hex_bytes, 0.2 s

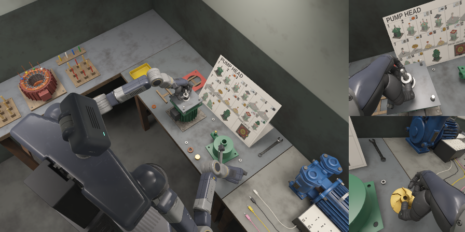R 251 1432 535, 8 94 33, 97 0 -25, 23, tips 16 21 106, 17 73 108, 6 44 74, -9 40 66, -21 39 59. L 21 1286 897, 28 92 -26, -70 1 -71, 12, tips 17 -27 106, 18 -64 108, 6 -45 63, -10 -43 57, -22 -42 51. Base. Camera 1466, -3 86 52, 100 3 0

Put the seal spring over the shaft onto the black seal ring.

800800800800800800C27800800800800800800800800800800800800800800800800800800800800800E8B800800800800800800800800800800800800800800800800800800
